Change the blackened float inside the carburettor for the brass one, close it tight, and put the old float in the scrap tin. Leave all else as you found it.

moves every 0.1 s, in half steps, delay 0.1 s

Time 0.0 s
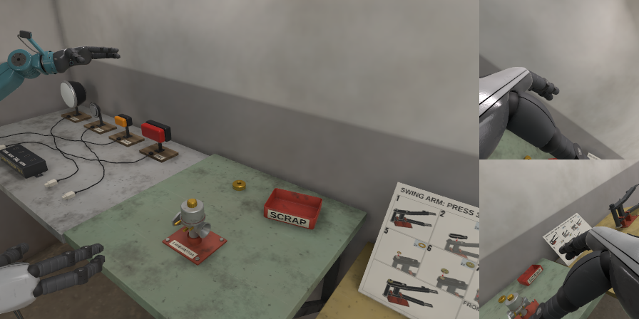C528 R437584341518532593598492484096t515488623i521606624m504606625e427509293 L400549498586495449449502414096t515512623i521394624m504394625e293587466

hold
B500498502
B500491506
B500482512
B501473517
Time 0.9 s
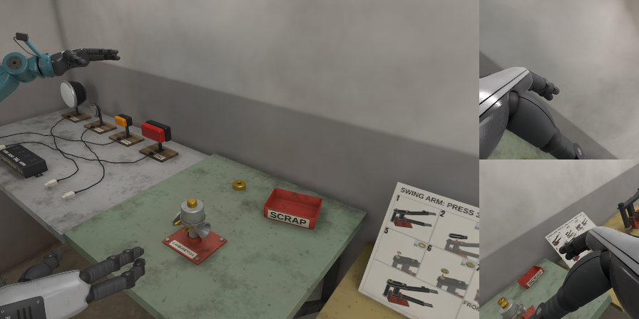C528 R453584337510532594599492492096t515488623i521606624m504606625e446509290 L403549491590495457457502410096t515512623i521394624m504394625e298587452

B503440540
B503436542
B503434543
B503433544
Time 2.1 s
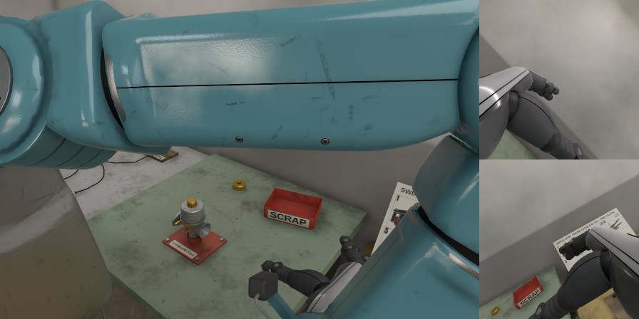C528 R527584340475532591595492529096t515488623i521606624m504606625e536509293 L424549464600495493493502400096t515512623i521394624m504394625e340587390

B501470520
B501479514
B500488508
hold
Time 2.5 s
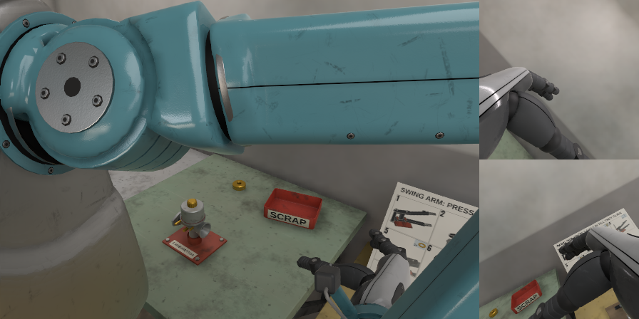C528 R537585343470532590594492534096t515488623i521606624m504606625e551509297 L428549461600495498498502400096t515512623i521394624m504394625e349587381

hold
hold
hold
hold
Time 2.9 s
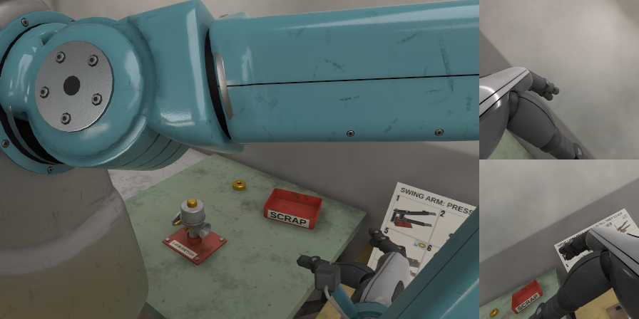C528 R537584343470532590593492535096t515488623i521606624m504606625e552509297 L427549461600495499499502400096t515512623i521394624m504394625e350587380

hold
hold
hold
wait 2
Re498500493
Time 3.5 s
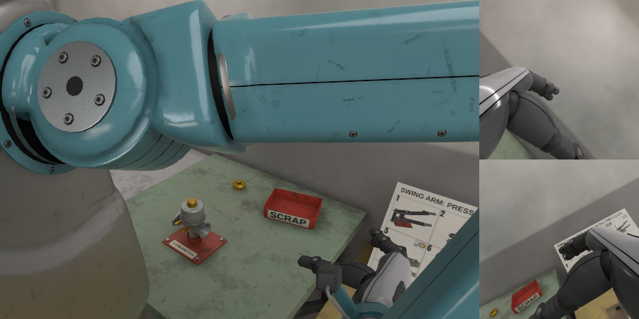C528 R537584343470532590593492535096t515488623i521606624m504606625e552509297 L427549461600495499499502400096t515512623i521394624m504394625e350587380

Re496496480
Re494494473
Re493496472
Re493498475
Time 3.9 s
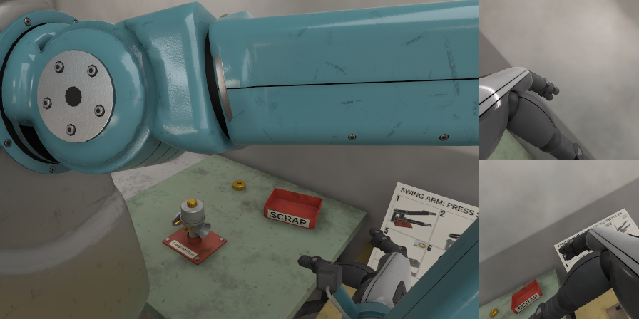C528 R537584343470532590593492535096t515488623i521606624m504606625e552509294 L427549461600495499499502400096t515512623i521394624m504394625e350586380

Re493496475
Re493496475
Re493498478
Re491498474
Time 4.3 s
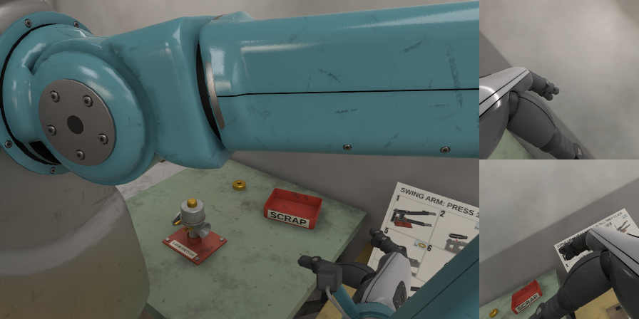C528 R537584343470532590593492535096t515488623i521606624m504606625e550508288 L427549461600495499499502400096t515512623i521394624m504394625e350587380

Re490498472
Re490496472
Re490498475
Re488496471
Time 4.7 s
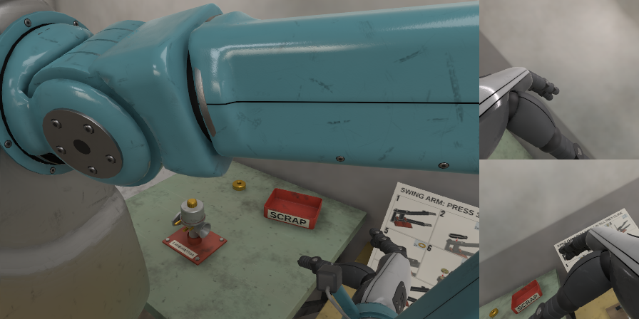C528 R537584343470532590593492535096t515488623i521606624m504606625e548508283 L427549461600495499499502400096t515512623i521394624m504394625e350587380

Re485502468
Re485500468
Re482502466
Re479502460
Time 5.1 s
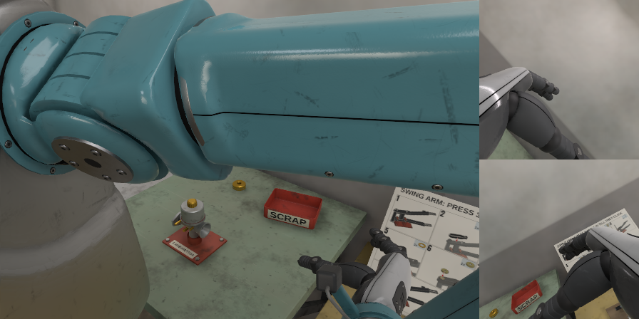C528 R537584343470532590593492534096t515488623i521606624m504606625e545508277 L427549461600495499499502400096t515512623i521394624m504394625e350587380

Re478502459
Re475508459
Re472508456
Re466510451
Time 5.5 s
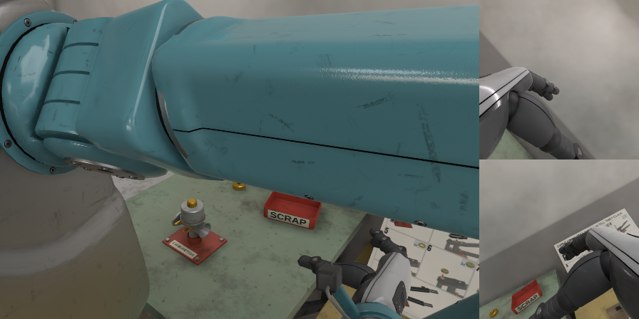C528 R537584343470532590593492534096t515488623i521606624m504606625e541509268 L427549461600495499499502400096t515512623i521394624m504394625e350586380

Re460516449
Re457518449
Re453520448
Re450524451
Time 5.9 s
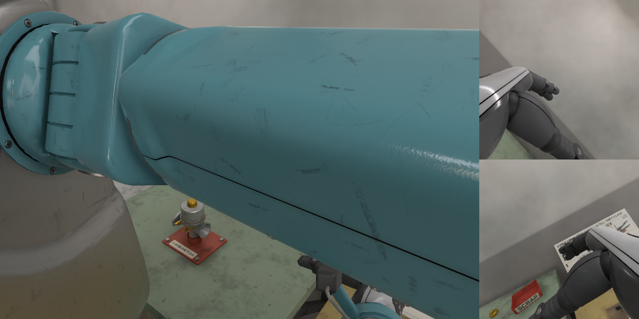C528 R537584343470532590594492534096t515488623i521606624m504606625e533512258 L427549461600495499499502400096t515512623i521394624m504394625e350587380

Re449528455
Re445532457
Re442536460
Re447534466
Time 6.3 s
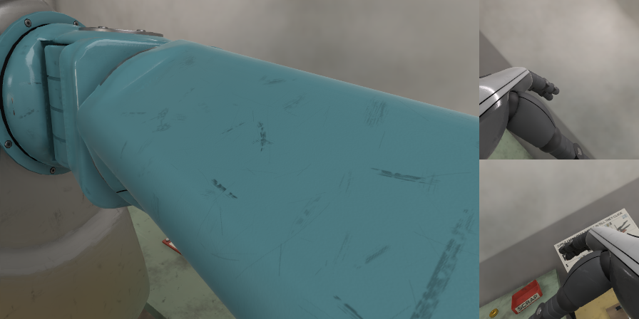C528 R537584343470532590593492535096t515488623i521606624m504606625e522518248 L427549461600495499499502400096t515512623i521394624m504394625e350587380

R499498504499498499500t500503501i500497501m500497500e459528477 L500500500500500503500t500497501i500503501m500503500
R490492523497494495500t500508501i500492501m500491500e484522494 L496500502501500508500t500492501i500508501m500509500
R482482548496488489500t500512501i500489501m500488500 L493496505504500517500t500488501i500511501m500512500
R471474575493480483500t500511500i500488500m500488500 L491492508506500527500t500494500i500505500m500510500
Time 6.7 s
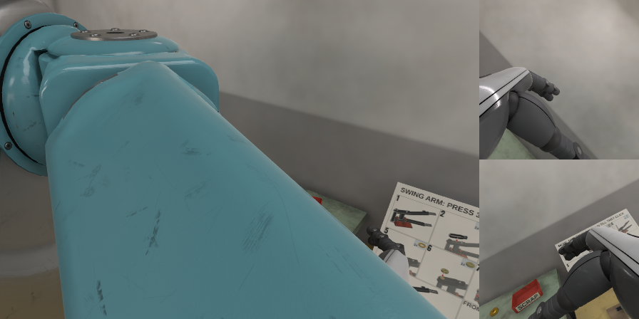C528 R536584345469533589593490536096t515491624i521602625m504603625e513524243 L427549461600498498499502400096t515509624i521398625m504397625e349586381

R465470591490476478500t500511500i500489500m500488500 L489494506506500532500t500496500i500504500m500505500
R462466594490474478500t500512500i500489500m500488500 L486494507508500534500t500493501i500505501m500502500
R457464590492474479500t500513500i500488500m500488500e461644527 L486494507506500532500t500498500i500501500m500501500
R455464591491474476500t500512500i500489500m500488500e485638551 L489492506506500535500t500495500i500502500m500502500
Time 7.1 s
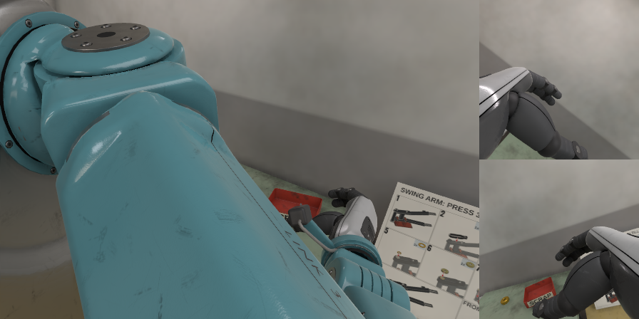C528 R529578362460543581584481551067t515506624i521587626m504587625e513538246 L425549463598519499498506400079t515500625i521406626m504407625e344582386

R458466593490474475500t500502500i500499500m500499500e539592574 L489492506508500536500t500482500i500511501m500507500
R466470584489476477500t501519497i500488498m500494498e582530573 L489494509506500532500t500501500i500501500m500501500
R472472568492480479500t500501500i500496500m500496500e617454566 L491494508505500528500i500498499m500499500
R471474557493482483500t500503500e630404570 L492496503505500528500
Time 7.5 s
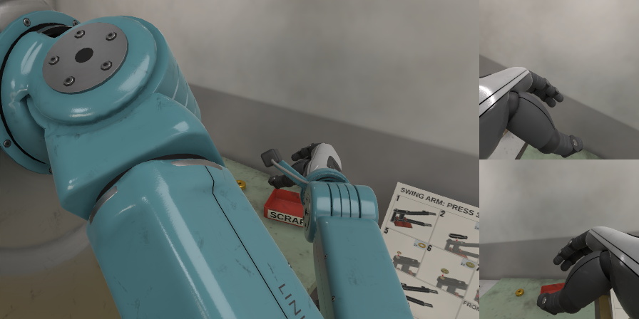C528 R520572380454556569568472568047t515517624i521578625m504579625e519558259 L422548464591542501496511401061t515488625i521414627m504411625e341575393

R460472561493476481500t501513497i500490498m500494499e623392590 L492494503506500529500m500498500
R455468569491474476500t500499500i500501500m500499500e606394615 L489494506508500534500
R453468571490472475500m500501500e584392628 L489494509508500536500
R454468567490472475500e560398625 L488494508507500538500
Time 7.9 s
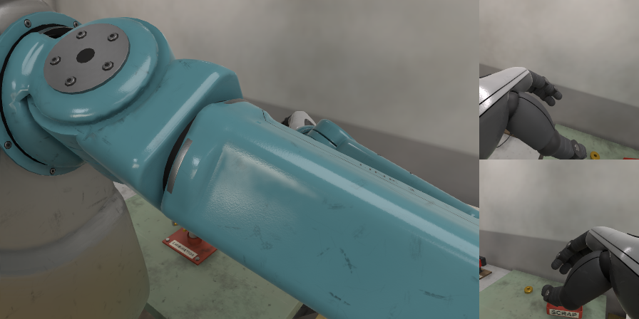C528 R513566393453567558552467579027t516528623i521568624m504572624e545537277 L420548465579561503493514401076t515498625i521408625m504408625e339568399

R453470560490472475500e535410614 L489494506507500538500
R452470554490472475500e519430602 L489494506507500538500e503478521
R452470548490472475500e507444592 L491494508507500538500e506460529
R453472544490470475500e501448584 L491494508507500538500
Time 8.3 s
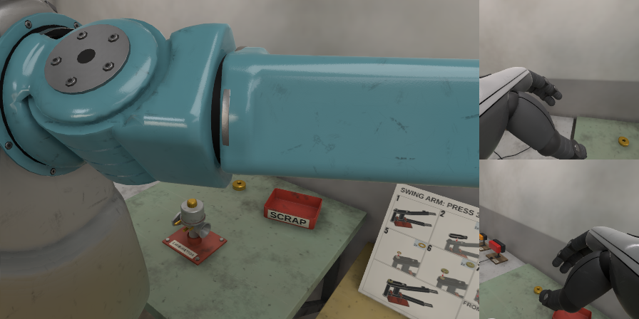C528 R503560406456579543528467590040t515520624i521574625m504574625e554518302 L416548467560580507489517402076t515499625i521408625m504408625e339561406

R454470540490470475500e494450580 L489496506506500535500
R452472533490472475500e488452574 L490496505506500532500
R451474529490472475500e482450572 L495498503505500528500
R452474527490472475500e473440570 L497498503504500520500
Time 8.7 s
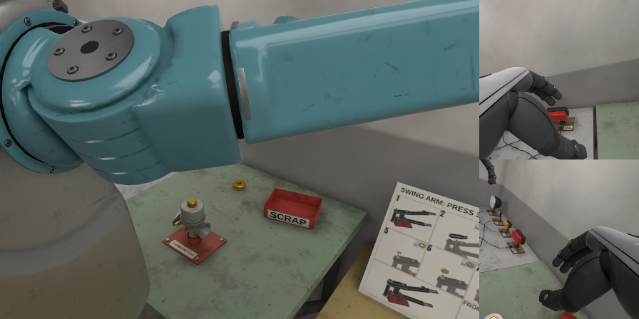C528 R493555414464589527502472596040t515520624i521574625m504574625e553507319 L413547469538592512485519403076t515499625i521408625m504408625e341552411

R451474526490472475500 L499498501502500510500
R452474524490472475500
R453476523490472475500
R456480523491470474500
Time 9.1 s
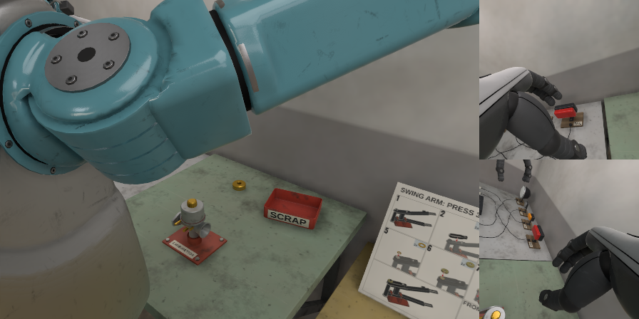C528 R484550419477596514478481596040t515520624i521574625m504574625e546494334 L413547469529595513483519403076t515499625i521408625m504408625e342550413

R459482520491470474500
R463486518490472475500
R463494518490478481500
R461504517493486486500
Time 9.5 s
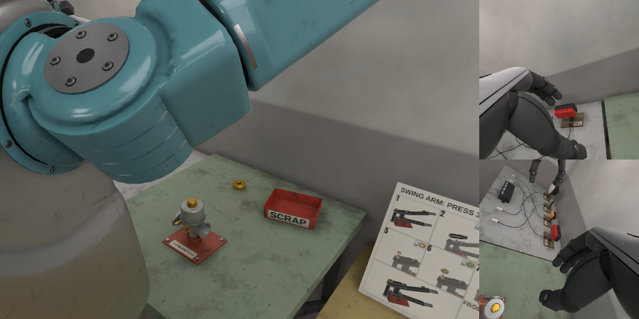C528 R475546423494600503456494589040t515520624i521574625m504574625e537487346 L413547469529595513483519403076t515499625i521408625m504408625e342550413

R472506513498518493500e458464524
R489504506500558497500e452444509
R497500500500582500500e458460511
R500500500500598500500e455480527
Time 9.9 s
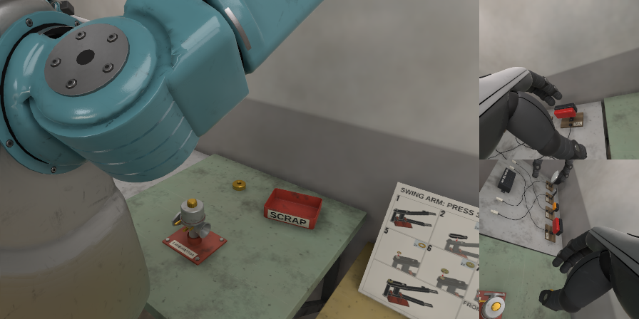C528 R470547425500600499468501595040t515520624i521574625m504574625e528480352 L413547469529595513483519403076t515499625i521408625m504408625e342550413

R500500503501608501500
R499498504501614499500 L500500503
R497498503501604499500
R497498500501564499500
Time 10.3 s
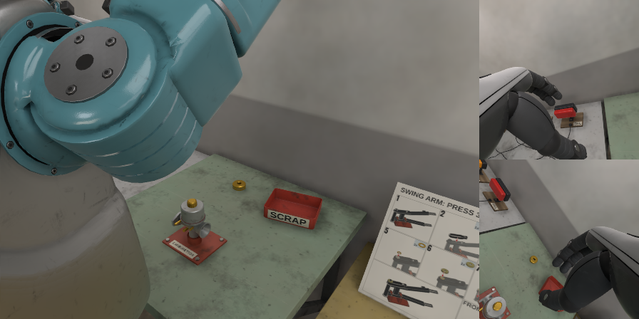C528 R470547426499600500541501591040t515520624i521574625m504574625e515475359 L413547469529595513483519403076t515499625i521408625m504408625e342550413

R501500499500524500500
hold
hold
hold
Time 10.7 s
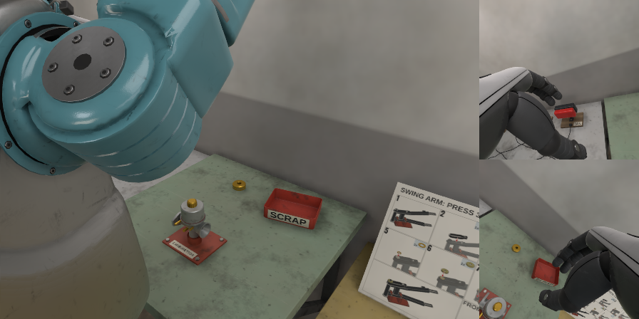C528 R470547426500600500565500576040t515520624i521574625m504574625e508474363 L413547469529595513483519403076t515499625i521408625m504408625e342550413

R497504500 L497504500
R499512501e506520508 L500512500e503514500
R501522501e516544512 L501522501e507528501
R501532501e522560514 L501532501e509540502
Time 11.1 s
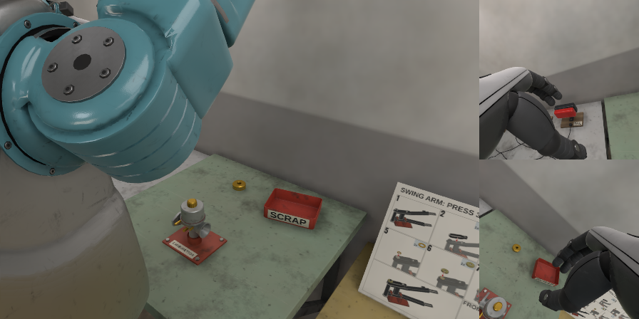C528 R470548426500600500565500576040t515520624i521574625m504574625e508475363 L412548469529595513483519403076t515499625i521408625m504408625e342551412

R501540501e521568516 L501540501e509548502
R500550500e518572519 L500550500e507554501
R500554500e517574520 L500554500e504556501
R500548500e514568515 L500548500e503552503
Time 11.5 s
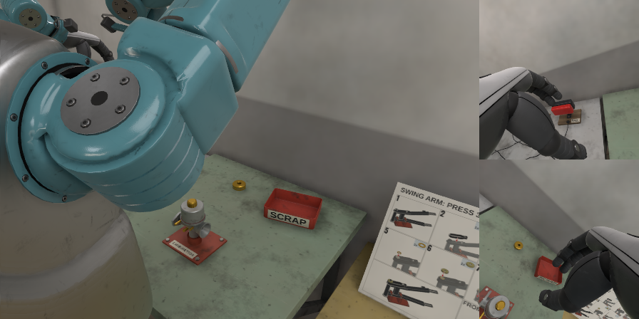C528 R470556426500600500565500576040t515520624i521574625m504574625e513489367 L413557469529595513483519403076t515499625i521408625m504408625e344561413

R500546500e512564513 L500546500e504550504
R500546500e509562514 L500544500e504548504
R500542500e509558514 L500542500e503546505
R499542501e508556512 L500542500e503546505
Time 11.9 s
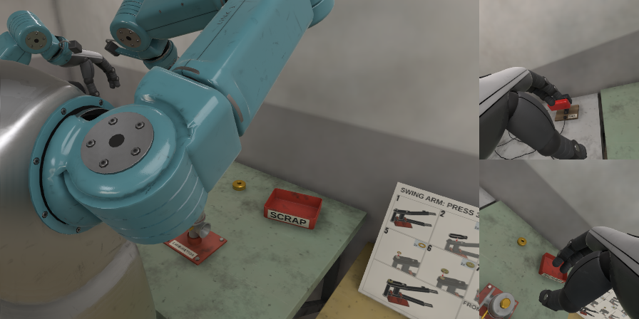C528 R470567426500600500565500576040t515520624i521574625m504574625e516503370 L413567469529595513483519403076t515499625i521408625m504408625e344572413

R500542500e508556512 L500540500e505546507
R500544500e509558514 L500544500499502501500e505548507
R501540501e509558514 L501542501e503546508
R501542501e508558515 L501544501500500500500e503548508
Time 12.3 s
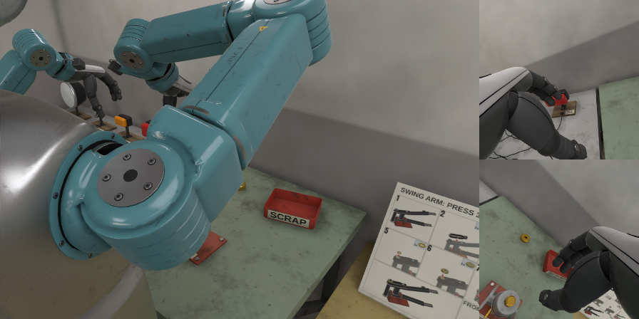C528 R470576426500600500565500576040t515520624i521574625m504574625e518515372 L413576469529595513483518403076t515499625i521408625m504408625e345582414

R500546500e508560515 L500544500e502550507
R500546500e507562517 L500546500e503550505
R500540500e508558515 L499540501e503546508
R500542500e507558517 L500542500e503548508
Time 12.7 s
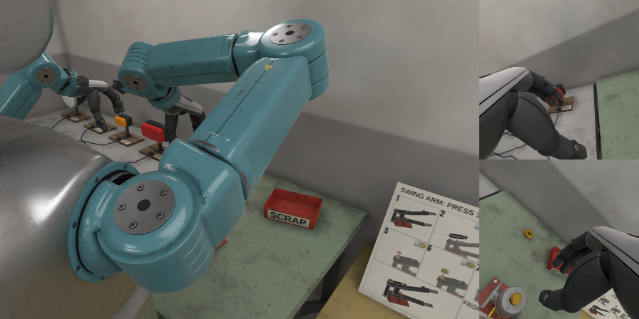C528 R470585426500600500565500576040t515520624i521574625m504574625e520528375 L413585470529595513483519403076t515499625i521408625m504408625e345593416

R500544500e507560517 L500542500e505548510
R500544500e507562517 L500544500e505550510
R500542500e507564519 L500544500e505550510
R500544500e507566519 L500544500e505550510
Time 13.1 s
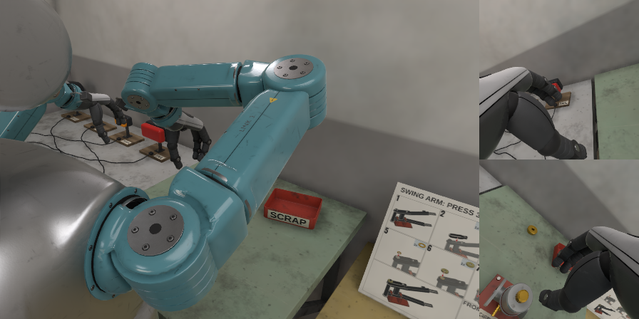C528 R470594426500600500565500576040t515520624i521574625m504574625e521540378 L413594470529595513483518403076t515499625i521408625m504408625e346603418

R500542500e506568521 L500542500e505550510
R499538499e506566521 L500536500e508548512
R499528499e504560520 L500526497e510542516
R499518499e502548515 L500516497e508528512
